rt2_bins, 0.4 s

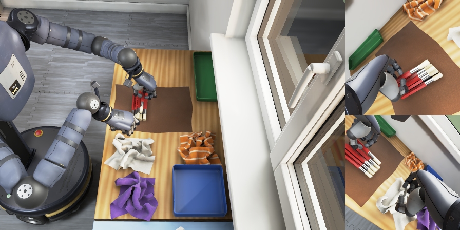R 537 -68 852, -1 0 -100, 96 29 0, 13, tips 17 27 106, 18 67 108, 6 43 74, -10 40 66, -21 39 59. L 565 133 808, -23 -3 -97, -96 -12 24, 2, tips 17 -34 107, 18 -58 107, 7 -44 64, -10 -43 57, -22 -41 52. Base. Camera 755 -698 1846, -4 59 -80, 99 14 5

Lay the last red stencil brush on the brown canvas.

0 128 128 128 128 128 128 220 128 128 128 128 128 128 128 128 128 128 128 128 128 128 128 127 124 117 128 131 134 255 128 128 128 128 128 128 128 128 128 128 128 128 128 128 128 128 128 128
